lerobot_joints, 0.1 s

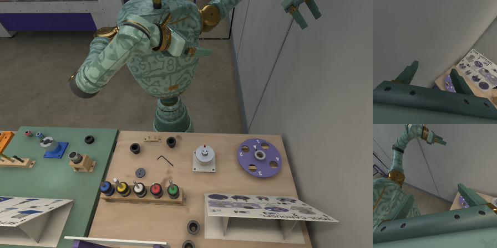R joints 96 26 -52 91 -78 88 -51, 400 18 628, -22 87 -44, 97 22 -4, 110. L joints 47 114 -12 122 -120 81 19, 396 498 596, 77 30 -56, 30 -95 -8, 80. Torso joints 423. Base. Camera 921 -215 971, -56 20 -81, 38 93 -3
{"right_j1.pos": 96.2, "right_j2.pos": 25.7, "right_j3.pos": -51.6, "right_j4.pos": 90.9, "right_j5.pos": -78.0, "right_j6.pos": 87.6, "right_j7.pos": -51.5, "right_grip.pos": 100, "left_j1.pos": 47.3, "left_j2.pos": 113.6, "left_j3.pos": -12.2, "left_j4.pos": 121.7, "left_j5.pos": -119.5, "left_j6.pos": 80.6, "left_j7.pos": 19.2, "left_grip.pos": 73, "t1.pos": 423.4, "forward.pos": 0.0, "left.pos": 0.0, "turn_left.pos": 0.0}

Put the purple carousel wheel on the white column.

{"right_j1.pos": 96.2, "right_j2.pos": 25.7, "right_j3.pos": -51.6, "right_j4.pos": 90.8, "right_j5.pos": -77.9, "right_j6.pos": 87.6, "right_j7.pos": -51.6, "right_grip.pos": 100, "left_j1.pos": 43.4, "left_j2.pos": 109.7, "left_j3.pos": -13.9, "left_j4.pos": 123.3, "left_j5.pos": -120.1, "left_j6.pos": 78.5, "left_j7.pos": 18.3, "left_grip.pos": 73, "t1.pos": 423.4, "forward.pos": 0.1, "left.pos": 0.0, "turn_left.pos": 0.0}
